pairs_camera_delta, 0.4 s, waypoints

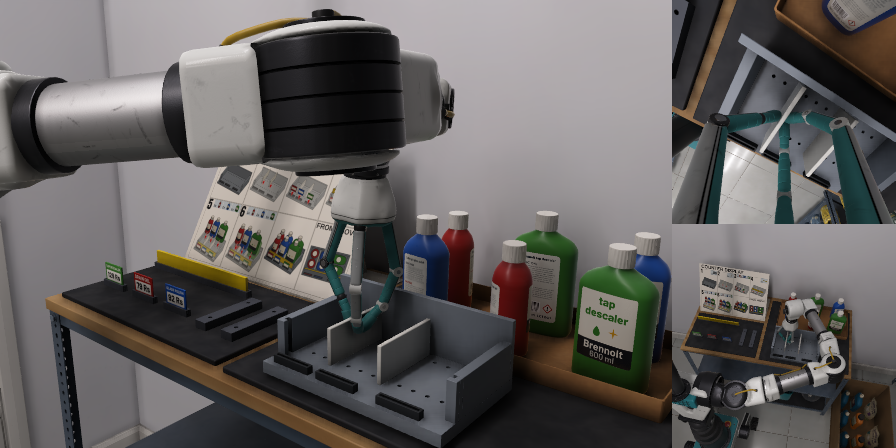R 30 133 899, -3 96 28, 78 20 -60, 1, tips 0 -10 198, 3 4 199, -5 4 198. Base. Camera 1232, 0 -97 -26

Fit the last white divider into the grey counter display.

position x=+0 y=+2 z=+0 rotation rx=-0.1 ry=+0.0 rz=+0.0 grip=+20 thumb thumb_x=+0 thumb_y=-10 thumb_z=-1 index index_x=+8 index_y=+4 index_z=-2 middle middle_x=-12 middle_y=+6 middle_z=+1 | base forward=+0 left=+0 turn_left=+0.0
